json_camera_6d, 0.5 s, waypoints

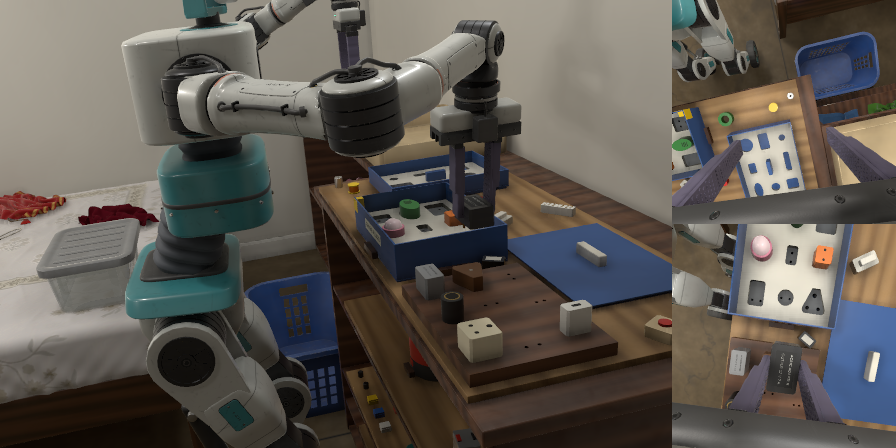R 222 -29 1035, 8 90 44, 97 -17 17, 41. L 37 -354 1572, 10 93 35, -14 -33 93, 128. Base. Camera 510, -10 -93 -35
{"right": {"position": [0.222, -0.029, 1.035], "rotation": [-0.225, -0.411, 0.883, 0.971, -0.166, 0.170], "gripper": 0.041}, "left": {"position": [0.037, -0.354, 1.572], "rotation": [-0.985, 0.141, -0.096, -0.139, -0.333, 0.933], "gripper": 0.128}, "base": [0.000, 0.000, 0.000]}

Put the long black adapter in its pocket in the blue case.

{"right": {"position": [0.212, -0.097, 1.220], "rotation": [-0.226, -0.417, 0.881, 0.971, -0.167, 0.170], "gripper": 0.031}, "left": {"position": [0.037, -0.354, 1.572], "rotation": [-0.985, 0.141, -0.096, -0.139, -0.332, 0.933], "gripper": 0.128}, "base": [0.000, 0.000, 0.000]}
